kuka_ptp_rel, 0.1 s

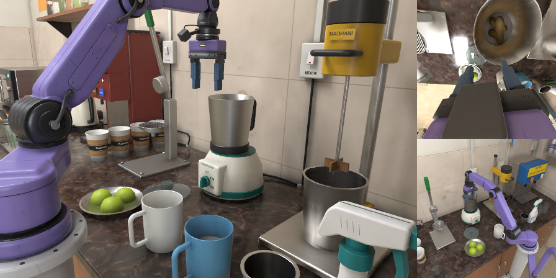R joints -14 50 37 53 0 90 -6, 508 -236 1149, 1 0 -100, -50 -87 0, 64. Camera -382 -278 1236, 96 4 -27, 4 -100 1

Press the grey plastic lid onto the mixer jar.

PTP_REL {A1 -3.56, A2 2.31, A3 -2.34, A4 5.75, A5 0.00, A6 -3.41, A7 1.23}
